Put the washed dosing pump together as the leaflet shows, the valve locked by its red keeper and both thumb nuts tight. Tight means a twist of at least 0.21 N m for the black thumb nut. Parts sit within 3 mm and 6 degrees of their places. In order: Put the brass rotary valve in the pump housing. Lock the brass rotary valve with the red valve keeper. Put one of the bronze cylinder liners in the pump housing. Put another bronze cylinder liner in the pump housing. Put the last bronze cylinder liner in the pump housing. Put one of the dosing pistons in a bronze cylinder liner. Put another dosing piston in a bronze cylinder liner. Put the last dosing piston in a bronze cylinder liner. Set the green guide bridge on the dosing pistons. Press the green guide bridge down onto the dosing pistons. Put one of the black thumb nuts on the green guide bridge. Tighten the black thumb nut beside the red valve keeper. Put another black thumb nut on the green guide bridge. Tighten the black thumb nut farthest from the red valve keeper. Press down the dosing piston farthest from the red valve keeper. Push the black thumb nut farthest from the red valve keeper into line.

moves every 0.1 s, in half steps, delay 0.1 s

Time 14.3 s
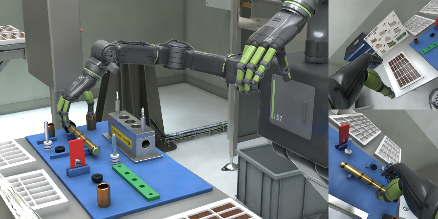C519 R432637627500600500413500452055t515512625i521582626m504582626r488582621l472585609e509601687 L547572502500600499588500548096t515512623i521394624m504394625r487393622l472396602e640543490

hold
hold
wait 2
R503512497
R505526494
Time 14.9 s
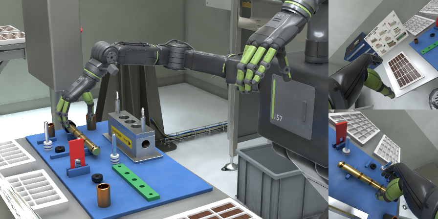C519 R431638627500600500412500453055t515512625i521582626m504582626r488582622l472585609e509602687 L547572502500600499588500548096t515512623i521394624m504394625r487393622l472396602e640543490

R503536497
R502536499499500498500
R502532499
R502524499
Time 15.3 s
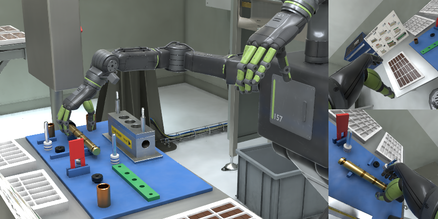C519 R432645627500600500412500452055t515512625i521582626m504582626r488582622l472585609e509603687 L547572502500600499588500548096t515512623i521394624m504394625r487393622l472396602e640543490

R504512499
R504502499
hold
hold
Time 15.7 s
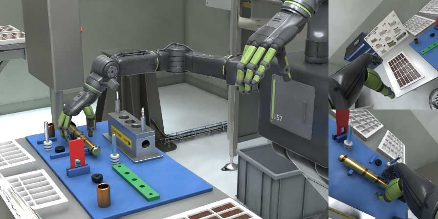C519 R432649627501600500412500452055t515512625i521582626m504582626r488582622l472585609e509604688 L547572502500600499588500548096t515512623i521394624m504394625r487393622l472396602e640543490

Rt500505500i500495500m500495500r500495500l500495500
hold
R502498499t500505500i500495500m500495500r500495500
Rt500504500i500494500m500494500r500495500l500495500
Rt500504500i500494500m500494500r500495500l500495500
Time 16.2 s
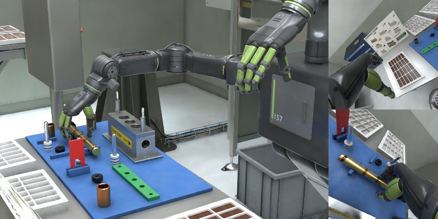C519 R432649627501600500412501452046t515516625i521577626m504577626r488578622l472580609e509604688 L547572502500600499588500548096t515512623i521394624m504394625r487393622l472396602e640543490

Rt500504500i500494500m500494500r500495500l500495500
Rt500504500i500494500m500494500r500495500l500495500
Rt500505500i500494500m500494500r500495500l500495500
Rt500505500i500494500m500494500r500495500l500495500
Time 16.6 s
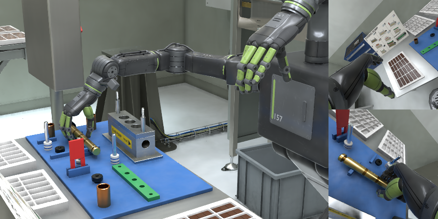C519 R432649627501600500412501452034t515521625i521570626m504570626r488572622l472574609e509604688 L547572502500600499588500548096t515512623i521394624m504394625r487393622l472396602e640543490

Rt500505500i500494500m500494500r500495500l500495500
Rt500505500i500494500m500494500r500495500l500495500
Rt500506500i500498500m500499500r500495500l500495500
Rt500506500m500500499r500495500l500495500
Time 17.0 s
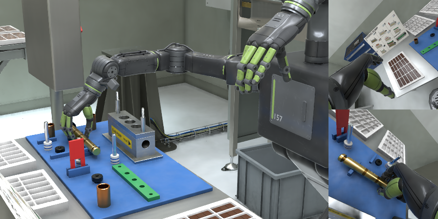C519 R432649627501600500412500452023t515526625i521564626m504564626r488566622l472568609e509604688 L547572502500600499588500548096t515512623i521394624m504394625r487393622l472396602e640543490

Rt500506500i500500499r500494500l500494500
Rt501511496i500490497m500494498r500498499l500492500
R502498499t502523491i499483495m500490497r500495498
Rt504532485i499478492m500487495r501492497l501497499
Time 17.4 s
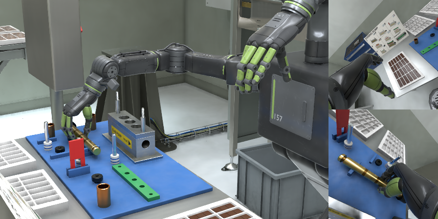C519 R432649627501600500412501452019t515530625i521563626m504564625r487563623l472561609e509604688 L547572502500600499588500548096t515512623i521394624m504394625r487393622l472396602e640543490

Ri499481493m500490496r501494498l501497499
Rt504533486
Rt503532486i499482493m501491497l501498500
hold
Rm501490496
hold
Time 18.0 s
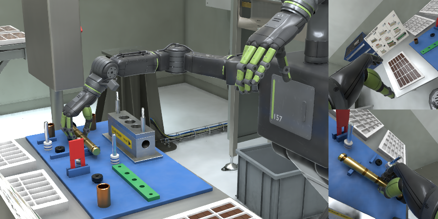C519 R432649627501600500412501452015t516531624i521561626m504561626r488562622l472559610e509604688 L547572502500600499588500548096t515512623i521394624m504394625r487393622l472396602e640543490

hold
R504492499
R504488499
R504484499
R504478499
R504472499499502502500
R504470499
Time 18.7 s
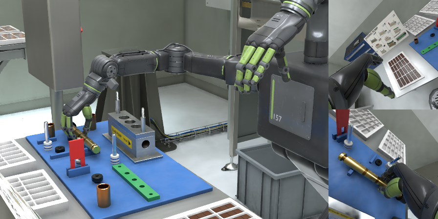C519 R432648627501600501412501452015t516531624i521561626m504561626r488562622l472559610e509604687 L547572502500600499588500548096t515512623i521394624m504394625r487393622l472396602e640543490

R504472499
R501478498
R501478498
hold
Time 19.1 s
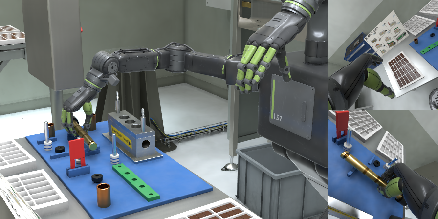C519 R432645627500600500412500453015t517531624i521561626m504560625r488561621l473557609e509604688 L547572502500600499588500548096t515512623i521394624m504394625r487393622l472396602e640543490

hold
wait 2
Rt500532486m501491496l500499500
R502488499
R502484499
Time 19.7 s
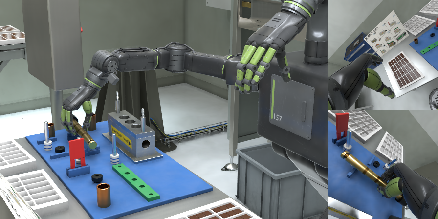C519 R432644627500600500412500453015t517531624i521561626m504560625r488561621l473557609e509603688 L547572502500600499588500548096t515512623i521394624m504394625r487393622l472396602e640543490

R504474499
R504466499l501498499
R507454496500496500500
R512438490500490500500e496480493
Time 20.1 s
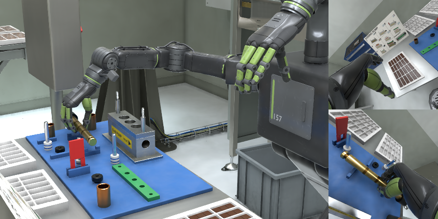C519 R432641627500600500412500453015t517531624i521561626m505560625r488561621l473557609e509603687 L547572502500600499588500548096t515512623i521394624m504394625r487393622l472396602e640543490

R522426481502478501500
R533420472502462501500
R540422466500452500500
R541420463500450500500
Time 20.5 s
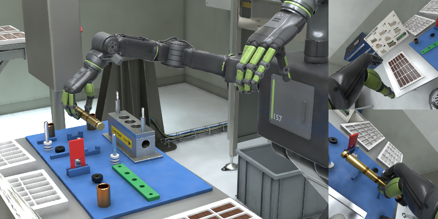C519 R435628623500600501421500439015t517531624i521561626m505560625r488561621l473556609e508599686 L547572502500600499588500548096t515512623i521394624m504394625r487393622l472396602e640543490

R541420463500452500500t499532486l501500500
R541420463500450500500
R542432465502450499500
R544450464500450500500
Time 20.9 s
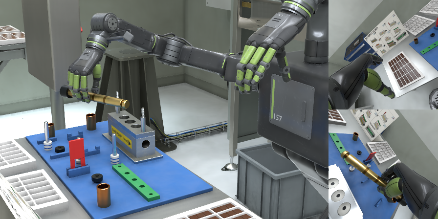C519 R443613615500600500449500414015t517531624i521561626m505560625r488561621l474557609e504595681 L547572502500600499588500548096t515512623i521394624m504394625r487393622l472396602e640543490

R542470465500452500500e486488475
R541484463500452500500e486490475
R541490463500452500500e483496471
R541494463500452500500e483498470
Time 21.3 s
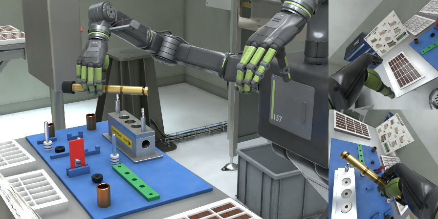C519 R452607607499600500484500401015t516531624i521561626m505560625r488561621l474557609e501593675 L547572502500600499588500548096t515512623i521394624m504394625r487393622l472396602e640543490

R541496463500452500500e485498471
R541494463500450500500e484498465
R541492463500450500500t498532486m500492497l499500500e483498461
R542494465502452499500e485498461
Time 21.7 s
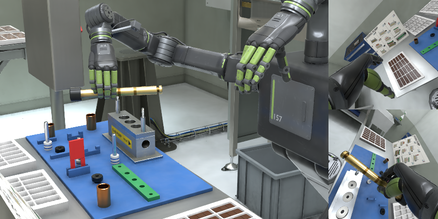C519 R460607599499600500521500402015t516531624i521561626m505560625r488561621l474557609e497593669 L547572502500600499588500548096t515512623i521394624m504394625r487393622l472396602e640543491

R542494465502452499500e483496455
R541494463499450498500e485498454
R539494464499452498500e487496454
R539494464500452500500
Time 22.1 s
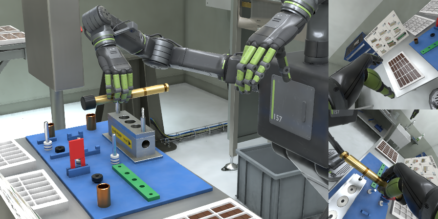C519 R468608591499600499555500417015t516531624i521561626m504561626r488561621l473557609e494592660 L547572502500600499588500548096t515512623i521394624m504394625r487393622l472396602e640543490

R542494465501452502500
R542494465500452500500l501499500
R542494465500450500500
R539494464500450500500e498484449
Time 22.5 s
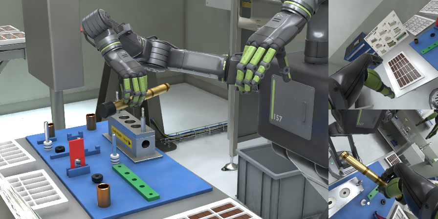C519 R477608583499600499582500442015t515531624i521561626m504561626r488561621l473557609e491592649 L547572502500600499588500548096t515512623i521394624m504394625r487393622l472396602e640543490

R539494464500452500500e500474450
R540494466502452499500e502476448
R542494465502452499500e505472446
R540494466500452500500e510460449
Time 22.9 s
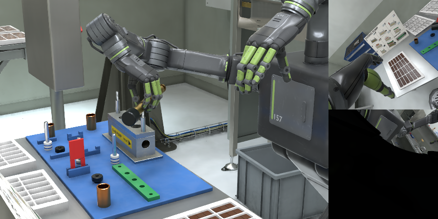C519 R485609575500600499597500476015t515531624i521561626m504561626r488561622l473557609e490588637 L547572502500600499588500548096t515512623i521394624m504394625r487393622l472396602e640543490

R540494466500452500500e515452452
R540494466500452500500e521444450
R541502468500452500500e522448448
R541512468500450500500e524462445
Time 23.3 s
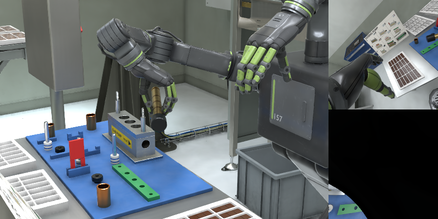C519 R493609567500600499599500513015t515531624i521561626m504561626r488561622l473557609e493579626 L547572502500600499588500548096t515512623i521394624m504394625r487393622l472396602e640543491

R537530469500452500500e518482447
R533554472499456498500e507512452
R525572478499468498500e497532468
R512582490e490540486
